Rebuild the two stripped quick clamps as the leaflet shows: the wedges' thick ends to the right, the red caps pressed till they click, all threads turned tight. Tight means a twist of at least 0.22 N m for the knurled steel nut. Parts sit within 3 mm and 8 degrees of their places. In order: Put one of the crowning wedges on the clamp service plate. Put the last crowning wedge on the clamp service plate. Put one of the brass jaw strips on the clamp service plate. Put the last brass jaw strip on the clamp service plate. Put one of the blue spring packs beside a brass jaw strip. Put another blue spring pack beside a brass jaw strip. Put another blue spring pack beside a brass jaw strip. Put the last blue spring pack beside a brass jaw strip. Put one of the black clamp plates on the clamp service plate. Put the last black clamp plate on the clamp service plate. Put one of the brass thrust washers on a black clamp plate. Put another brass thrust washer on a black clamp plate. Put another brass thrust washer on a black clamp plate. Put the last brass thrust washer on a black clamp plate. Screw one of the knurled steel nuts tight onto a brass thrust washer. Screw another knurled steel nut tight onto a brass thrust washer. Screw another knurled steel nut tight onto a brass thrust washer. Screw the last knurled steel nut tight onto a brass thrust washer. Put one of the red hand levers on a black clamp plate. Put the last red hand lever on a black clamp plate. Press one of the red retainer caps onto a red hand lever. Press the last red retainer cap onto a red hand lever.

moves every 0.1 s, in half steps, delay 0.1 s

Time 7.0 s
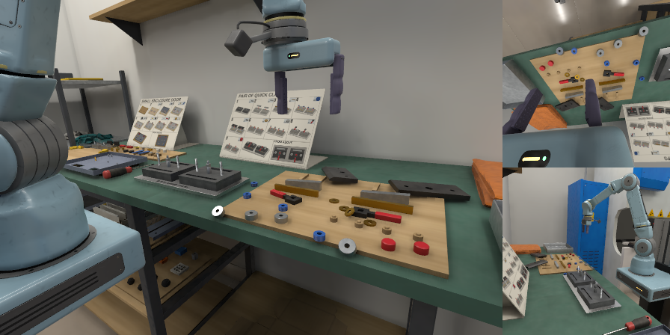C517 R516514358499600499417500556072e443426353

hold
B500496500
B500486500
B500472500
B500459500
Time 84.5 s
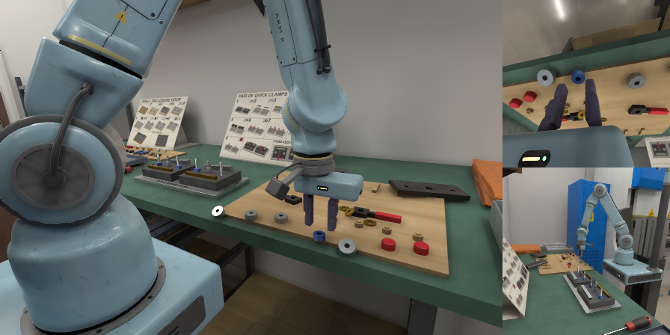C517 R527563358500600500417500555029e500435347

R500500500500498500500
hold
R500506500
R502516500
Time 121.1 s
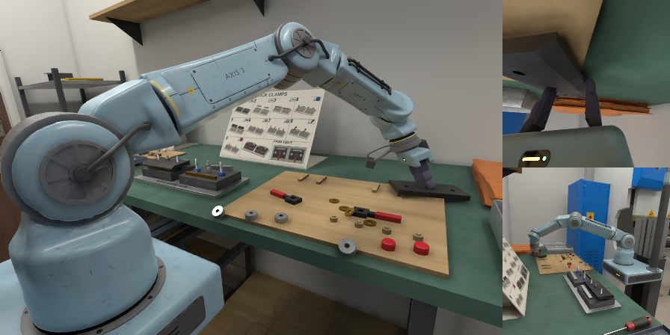C517 R609567410537591480517515597047e521489390

R500498498500500500483
hold
hold
hold
hold
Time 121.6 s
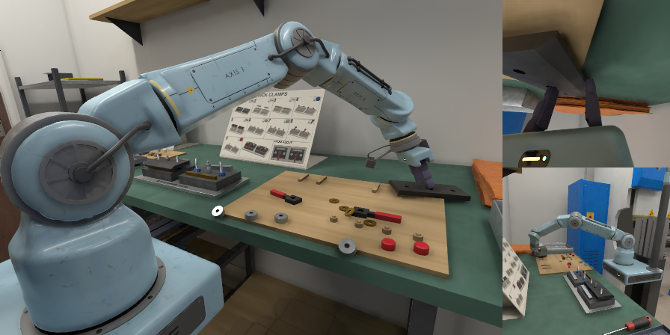C517 R609567410537591480517515597043e521488390

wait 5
R500500502
R500496502
R500494502
R500492502
R500490502498500502500
R500488500494500501500
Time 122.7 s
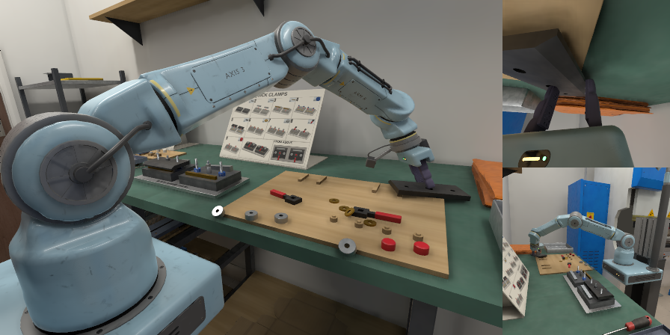C517 R609567410536591480517515597042e521488390

R500486498486500502500
R500484500477498504500
R500486502469496505500
R500488502465496504500
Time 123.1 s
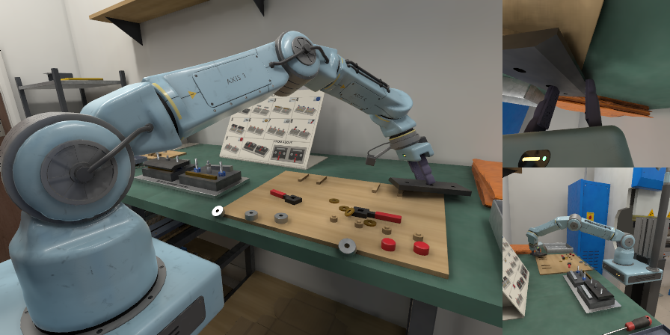C517 R609565410534589470516526595042e521492392

R497486504467496504500
R497480504471496505500
R498476502481498503500
R498476500490500500500
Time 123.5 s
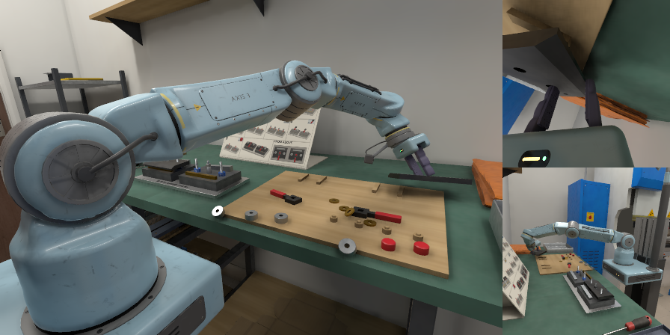C517 R609563411531582452513546588042e523505394

R494474499492500499500
R488470498488498498500
R486466500486498498500
R486466500486500498500
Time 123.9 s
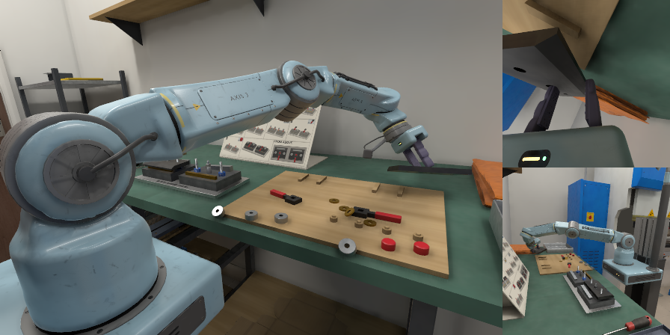C517 R608558411532579448513551585042e522505395

R486468502486500498500
R486468500486500498500
R486468500486500498500
R488468500486498500500
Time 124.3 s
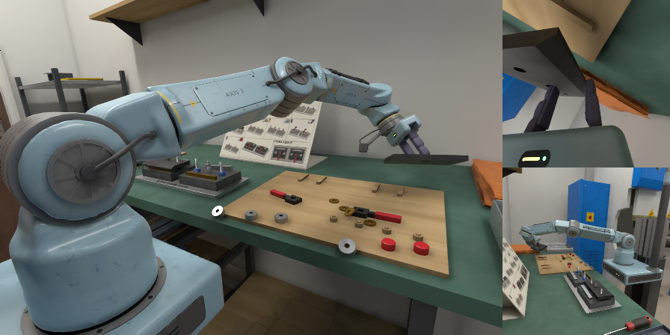C517 R605552411534574442514557581042e519503397

R486468500486498500500
R486468500486500498500
R488470500486500498500
R490476500488500498500
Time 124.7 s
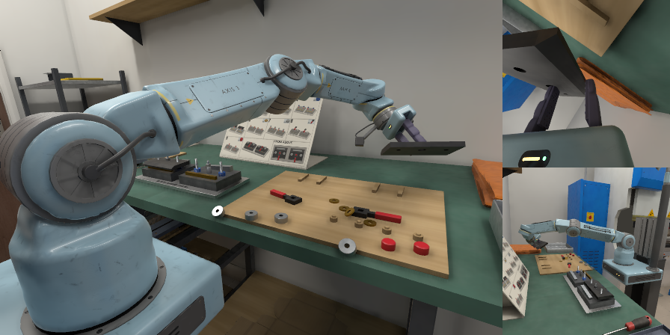C517 R603546411535569436514563576042e517501399

R492484499
hold
R498494500496500501500
R498496500494500501500
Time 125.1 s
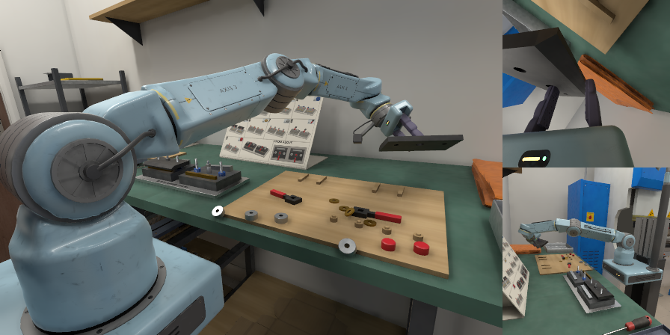C517 R602544411535567434514566574042e516501400

hold
hold
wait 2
R496494497
R497494495
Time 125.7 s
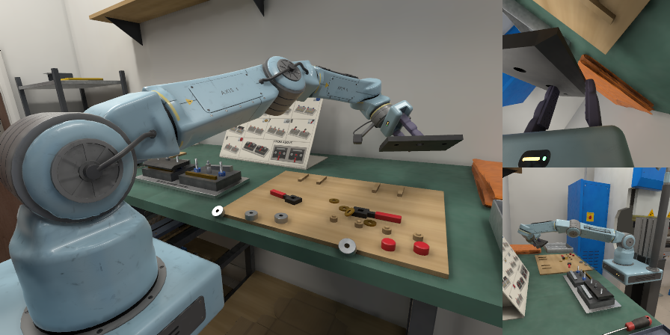C517 R602544411535566433514567573042e516502400

hold
hold
R496494499496500499500
hold
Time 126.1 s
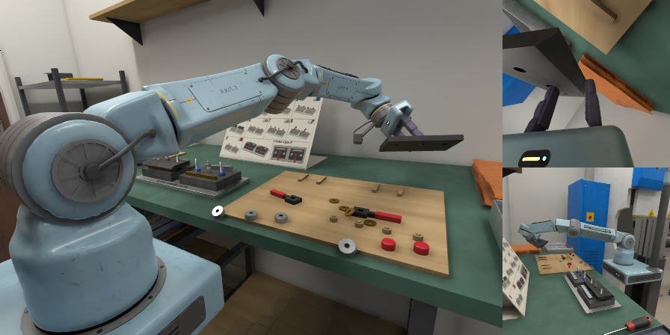C517 R602544411535566433514567573042e516501400

R492494501496494499500
R479494504496486499500
R464492510496476499500
R453492512496470501500
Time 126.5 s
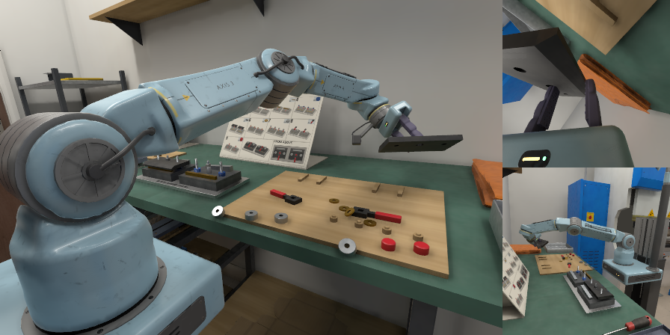C517 R601544411539565435511567574042e511496402

R449494514496468501500
R447492515498466500500
R445492515498462500500
R443494515496462499500e434434497
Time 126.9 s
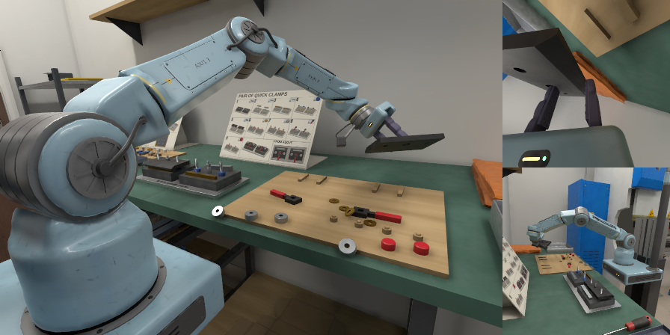C517 R591544414553566446492567574042e496479406

R442496516496464499500e438442495
R442494516498464500500e438452497
R442492516496462499500
R445494515496462497500
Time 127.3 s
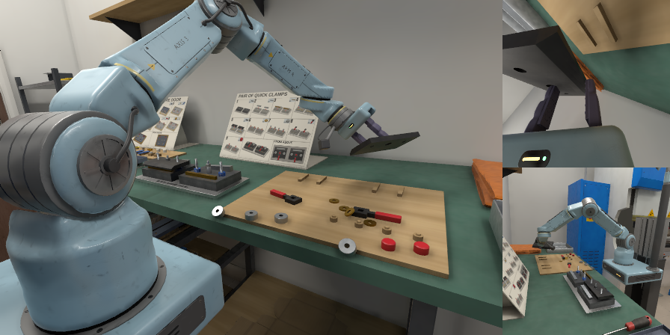C517 R579544418566566464470567568042e483466405

R444494517498462498500
R443494515498464500500
R442494516496464499500
R442494516496464497500
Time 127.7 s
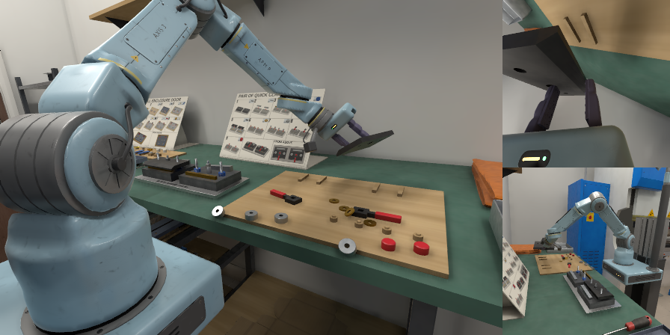C517 R567544421573566485451566557042e470459404

R444494517499464496500
R443494515499464496500
R442496516498464498500
R440496516498462498500
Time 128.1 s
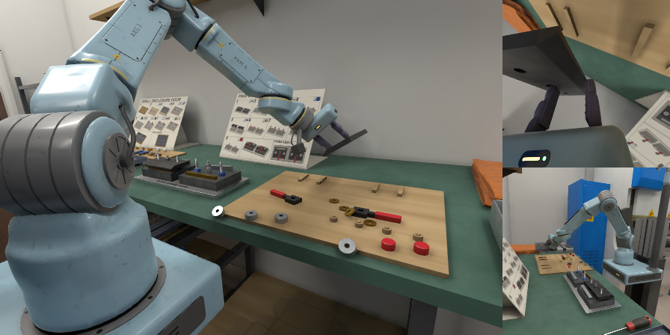C517 R555544425575566506437567541042e453460407

R442494516499462496500
R442492516499464496500
R443494515499464496500
R443494515498462498500
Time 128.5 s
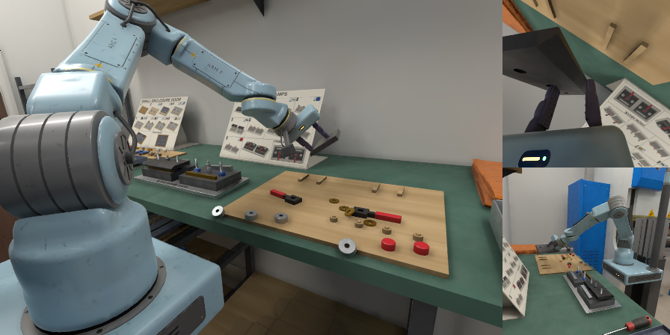C517 R542544429570567527428567521042e436467411

R443496515500462498500e462514499
R443496515500464498500e466512498
R441496514499464496500e475504494
R441494514501462496500e482494489
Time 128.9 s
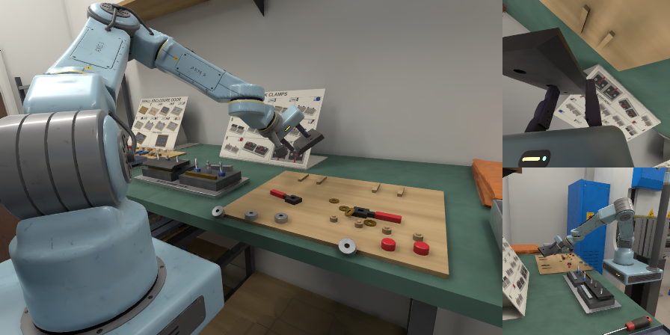C517 R529544432559567546425566499042e428469410

R441496512500464498500
R441496514500464498500
R441496514500462498500
R441496514502462498500e496492489
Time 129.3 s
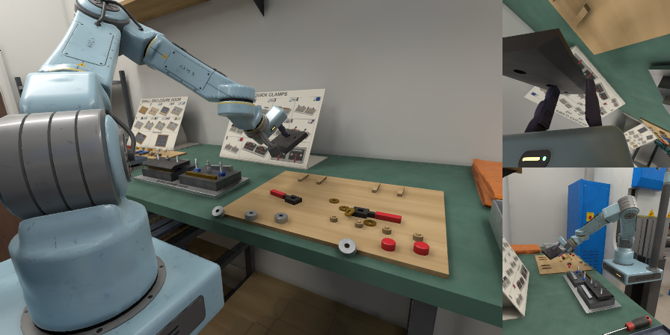C517 R516544436543567560428566478042e424466407

R439496514502462498500
R439496514500462498500
R441496512500462498500
R441496510502464498500e502492490
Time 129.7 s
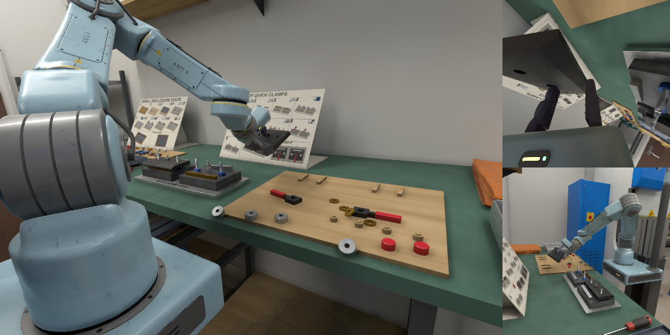C517 R502544439523568570438566458042e423463405

R439496512502464498500e499494492
R439496512502464498500e502492490
R445496511502466500500e501492492
R454496508500476502500e495494491
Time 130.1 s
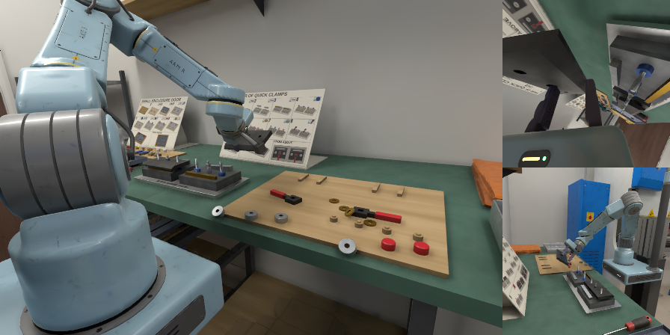C517 R489544441503568573452565442042e422460403

R462496508497486504500e490494488
R467498504495496503500e486496485
R469498503493500505500
R469496503493500505500
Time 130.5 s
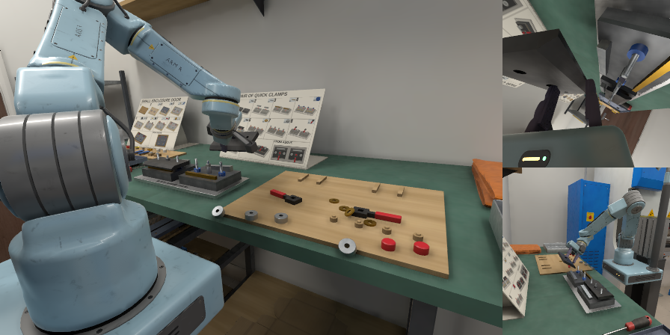C517 R481545443491570570457561434042e419459401

R471496503493500505500
R471498503495500505500
R471498503497500506500
R475498504495500505500
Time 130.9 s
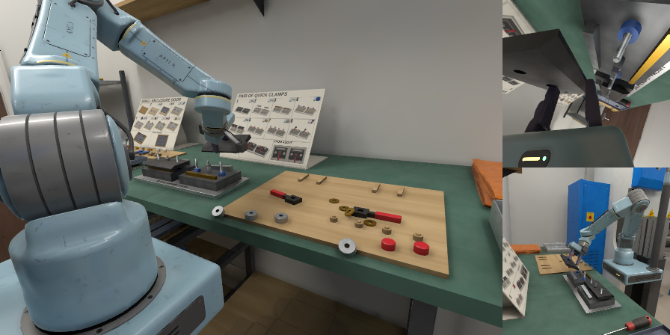C517 R474545444488575565454554429042e416458398

R482496501e487502494
R492494501
R496494499502500498500
hold
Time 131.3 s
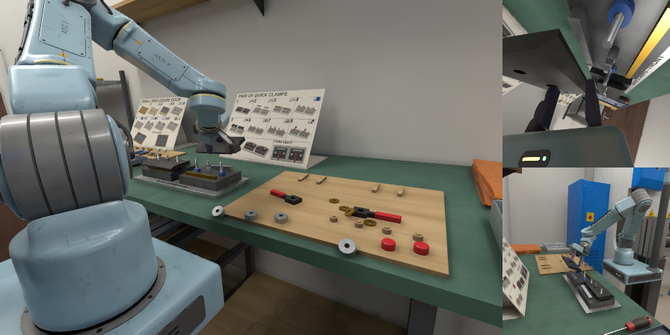C517 R470546445486577562453550428042e413458397

hold
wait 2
R502494500
R504496501
hold
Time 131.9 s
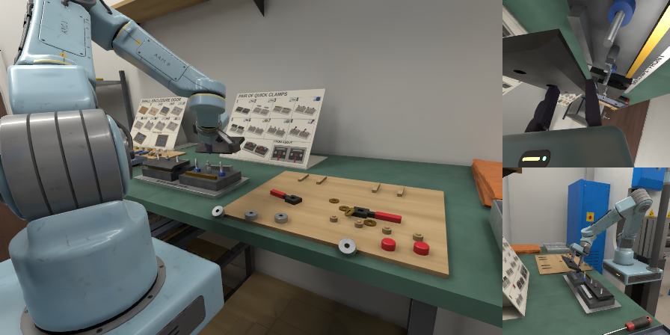C517 R470546445486577562453550427042e413457397

hold
hold
R493494491504500501500
R489494484
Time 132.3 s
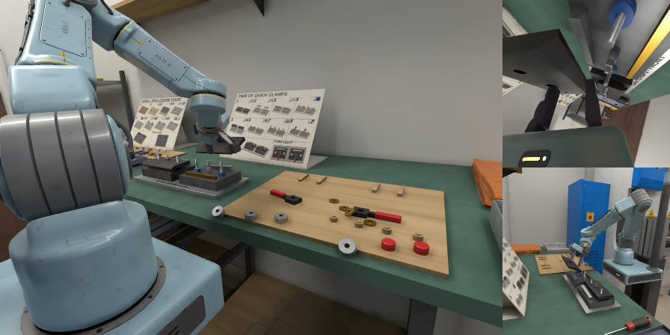C517 R470546445486577562452550427042e413458397

R488496478502498502500
R488496478502498502500
R486496477
R484496477504500503500
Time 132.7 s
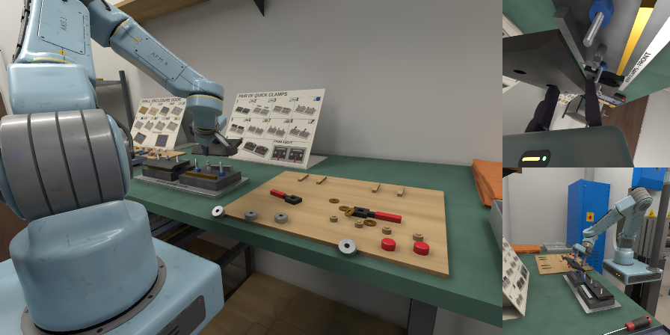C517 R467546441483577562452548427042e413456395

R486498477
R488498478502498502500e495496493
R486496477502498502500
R486496477
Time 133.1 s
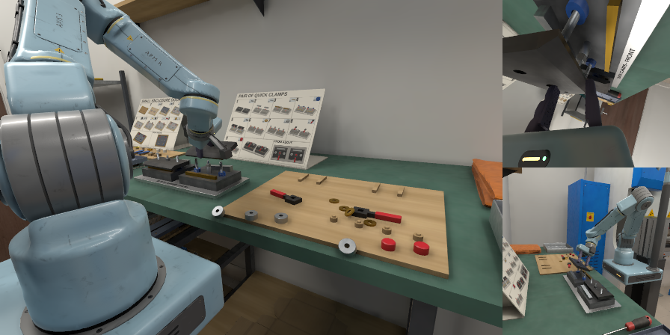C517 R464547436481576562451547426042e413454393

R488498478504500503500
R488502478
R493510485502500500500
R494516489
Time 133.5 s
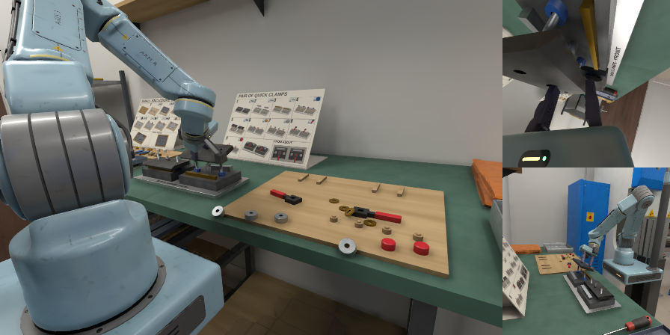C517 R461548431479576562450546427042e412453392

R495516493
R497512493e496516511
R499504496e497512506
hold
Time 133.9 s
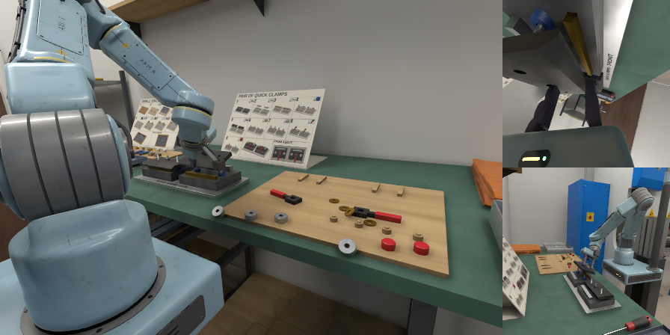C517 R460552430479576562450546426042e412456394

hold
hold
R500496498
R500500498
R500502500
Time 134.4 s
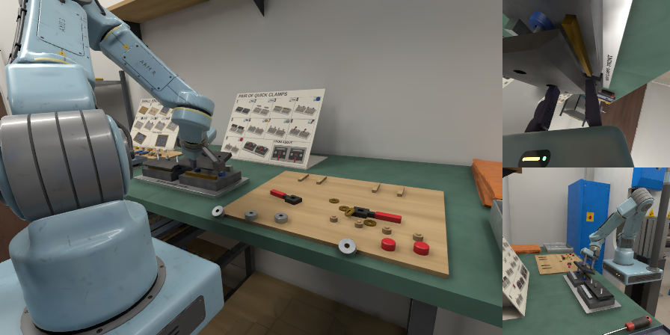C517 R460552430479576561450546426042e412456395

R500504500
R500502498
hold
R500496498
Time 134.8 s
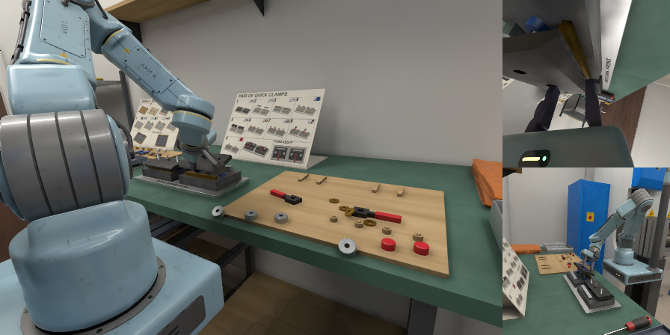C517 R460554430479576562450546426042e412457396

hold
hold
R504494501
R505492505502500500500
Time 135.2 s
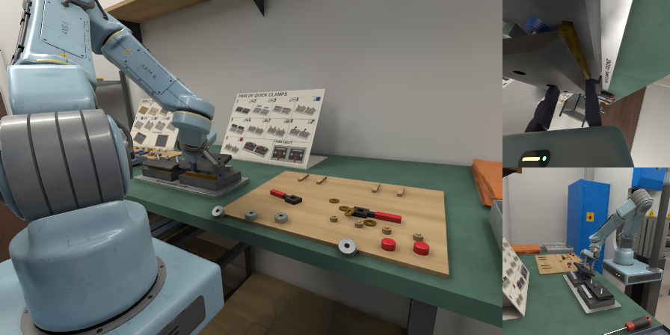C517 R460554430479576561450546426042e412458396

R505490507495500503500
R507486507488502508500
R507486507486502512500
R507486507486500512500e516490499
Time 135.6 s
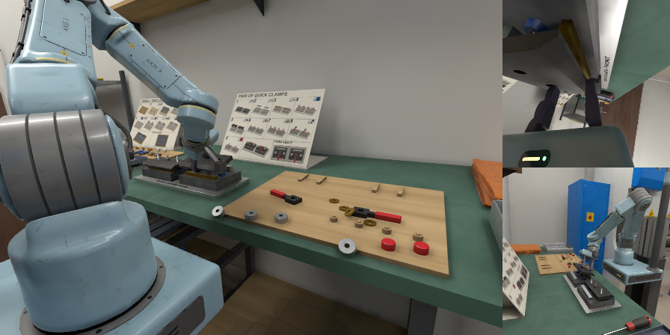C517 R460553430474580554448536423042e414456396

R507486507486500510500e514494498
R507488509486502510500
R507490509486502510500
R507490509486500510500
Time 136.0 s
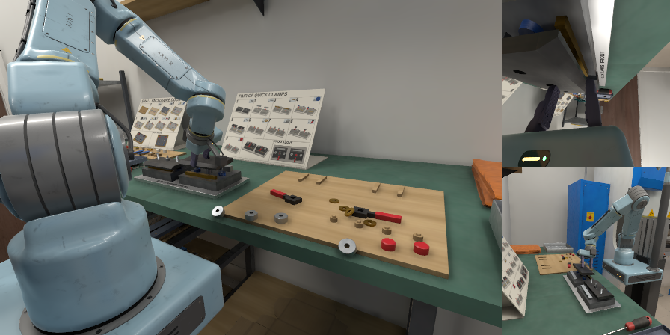C517 R460552430466584543445519419042e418454395

hold
R507500509500500500530
R507502509
hold
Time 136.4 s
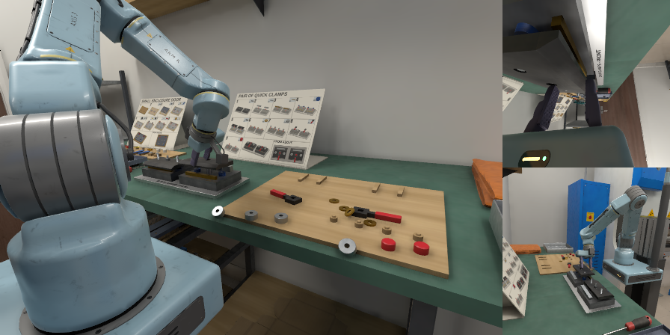C517 R460552430462585536445511417046e420453396

hold
hold
hold
hold
R500502500
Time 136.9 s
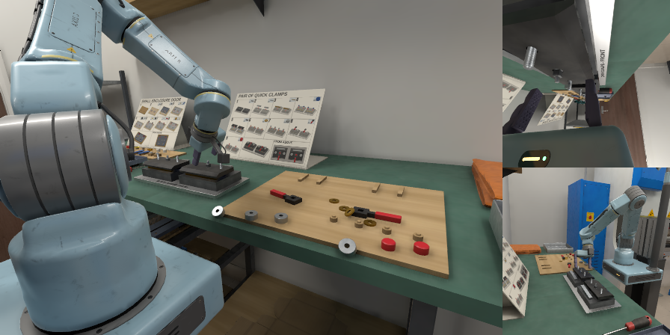C517 R461551432463585538445513418072e421453396

hold
R500502500
R498504500
R500508500
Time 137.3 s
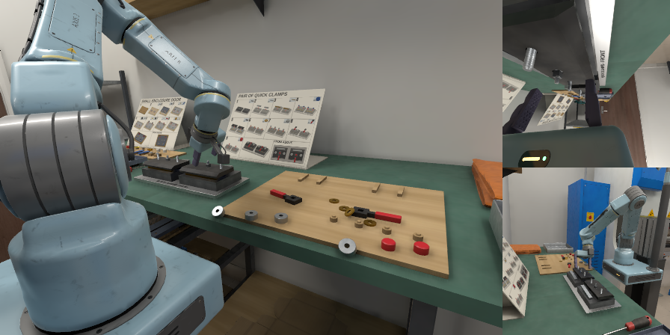C517 R461552432463585538445513418072e421453396

R500512500
R500514500
R500516500
R500514500
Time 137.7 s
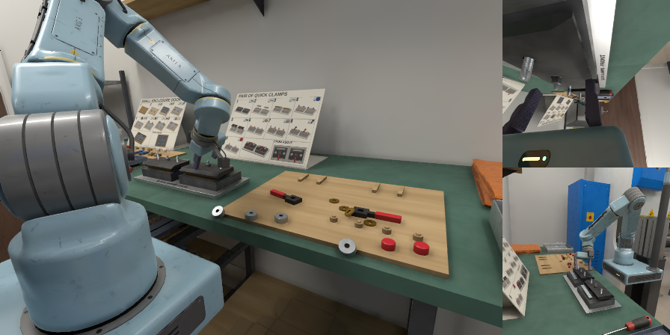C517 R461554432463585538445513418072e421455398

R498512498
R498510498
hold
R500506500
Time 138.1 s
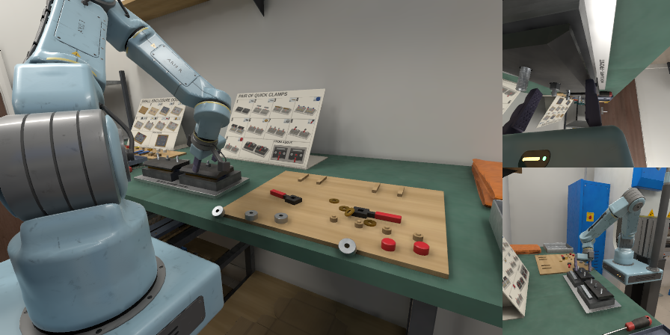C517 R461556431463585538445513418072e421456399

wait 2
R493504493498500500460e490504500
R490498486e487498492
R492472488e490478476
R499444494e493458458
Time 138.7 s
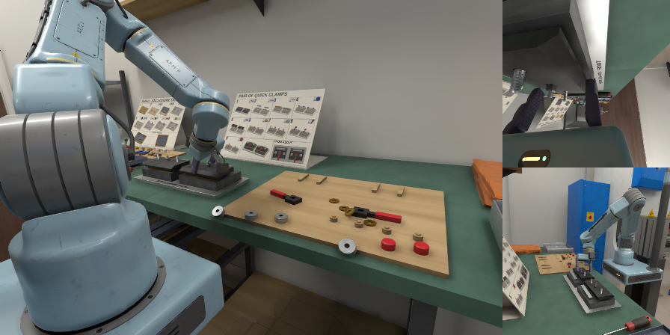C517 R459557430463585538445513418063e420457399

R497420495e494444442
R495406493502500500500e494438428
R500426500e498452441
R502450502e501470460
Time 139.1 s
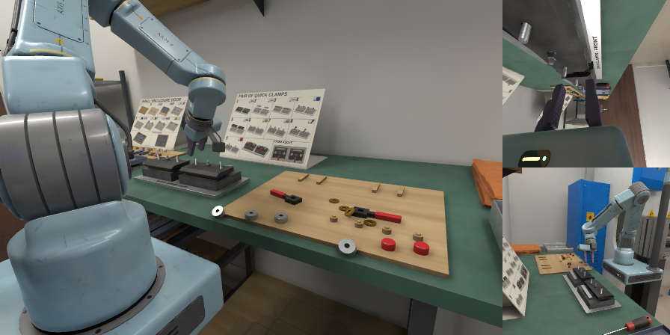C517 R459541429463585538445513418032e419446387

R500474502
R500490500
hold
hold
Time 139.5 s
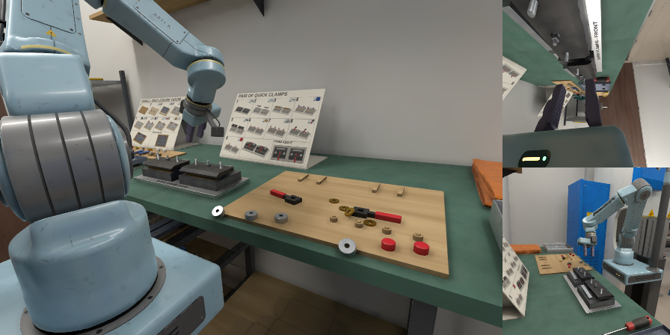C517 R459534429463585538445513418032e419442381

hold
R502500502
R505500505502502500500
R509502510504504499500
R514502513504506499500e511498504
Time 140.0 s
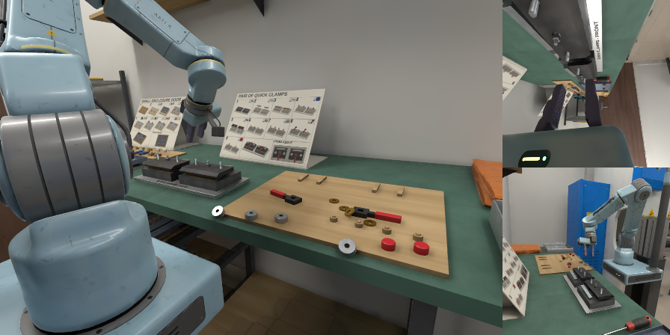C517 R460534430463584539444513418032e419442382

R519502518506510499500e518496503
R527500521509512497500e522494504
R530500523511514496500e524494504
R538500527513516496500e528494505
